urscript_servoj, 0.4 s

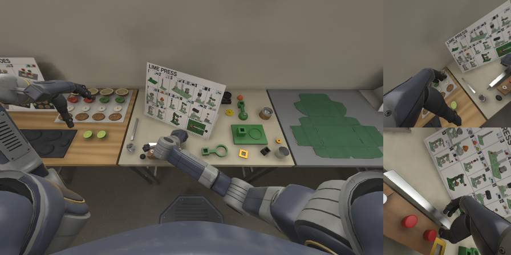R joints -39 21 -20 74 -31 -86 54, 422 59 25, 0 -26 -97, 100 0 0, 37, tips 15 21 124, 24 72 125, 6 73 125, -10 40 66, -21 39 59. L joints 66 51 -28 115 58 -116 -4, 399 366 336, 0 0 -100, -99 17 0, 96, tips 15 12 123, 21 -106 124, 4 -106 125, -13 -107 122, -28 -104 102. Torso joints 674. Base. Head 0 58. Camera 102 2 701, 53 0 -85, 0 -100 0
servoj([-0.6806, 0.3681, -0.3576, 1.2987, -0.5469, -1.4946, 0.9419]) # right
rq_move(158) # right
set_thumb([0.015, 0.021, 0.124]) # right
set_index([0.024, 0.072, 0.125]) # right
set_middle([0.006, 0.073, 0.125]) # right
set_ring([-0.010, 0.040, 0.066]) # right
set_little([-0.021, 0.039, 0.059]) # right
servoj([1.1591, 0.8943, -0.4911, 2.0046, 1.0204, -2.0212, -0.0703]) # left
rq_move(0) # left
set_thumb([0.015, 0.012, 0.123]) # left
set_index([0.021, -0.106, 0.124]) # left
set_middle([0.004, -0.106, 0.125]) # left
set_ring([-0.013, -0.107, 0.122]) # left
set_little([-0.028, -0.104, 0.102]) # left
set_torso([0.674])
set_base([0.000, 0.000, 0.0000])
set_head([0.0007, 1.0105])

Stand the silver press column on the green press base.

servoj([-0.6810, 0.3634, -0.3586, 1.2787, -0.5499, -1.4736, 0.9568]) # right
rq_move(162) # right
set_thumb([0.015, 0.023, 0.124]) # right
set_index([0.024, 0.071, 0.125]) # right
set_middle([0.006, 0.071, 0.125]) # right
set_ring([-0.010, 0.041, 0.066]) # right
